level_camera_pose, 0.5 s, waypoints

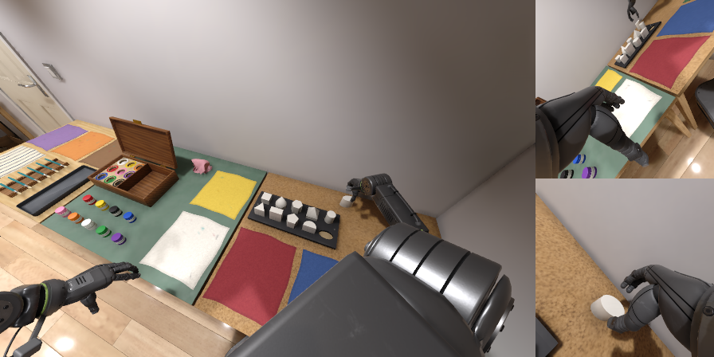R 374 630 502, -1 100 0, 16 0 99, 52, tips 13 7 104, 20 71 105, 5 72 105, -8 34 55, -18 33 50. L -389 533 107, 0 100 0, -60 0 -80, 81, tips 13 10 103, 18 -89 104, 3 -90 105, -11 -90 102, -24 -88 86. Base. Camera 1495, 0 72 69, 100 0 0
R593657375499600500516500599052t500500500i500500500m500500500r500500500l500500500 L403633277500600500440500420081t500500500i500500500m500500500r500500500l500500500 B500500500

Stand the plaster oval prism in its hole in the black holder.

R594669376500600500514500599052r500500499
